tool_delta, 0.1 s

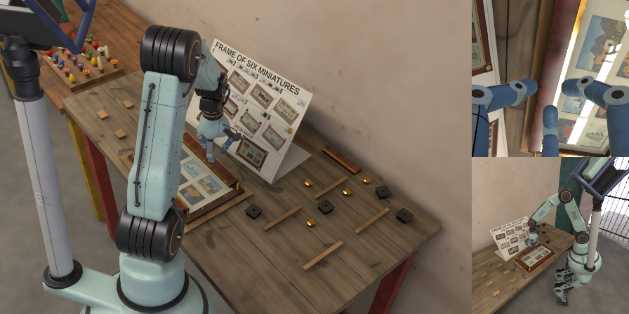R -53 998 1067, 1 100 1, -94 1 -33, 30, tips 0 -25 144, 19 11 143, -19 11 144. Base. Camera 1075, 1 69 72, 100 -1 0

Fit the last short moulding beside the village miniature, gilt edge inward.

R543470496499501553518t500493503i508505504m491505503 B500500500
